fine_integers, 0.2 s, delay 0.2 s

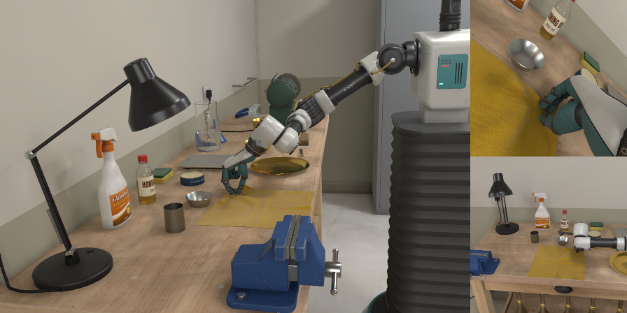R 357 -672 895, 1 -4 -100, 0 -100 4, 4, tips 15 36 124, 24 56 126, 6 56 126, -10 40 66, -22 39 60. Camera 1642 -343 1362, -94 -24 -26, -23 97 -6
35684,-67250,89537,30987,25,102,449,1451,3629,12401,2374,5594,12577,649,5564,12551,-975,4016,6593,-2153,3907,5974

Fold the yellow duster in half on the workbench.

35612,-67020,89264,31004,12,67,0,1470,4305,12494,2389,4630,12502,656,4696,12527,-980,4015,6606,-2134,3909,5980
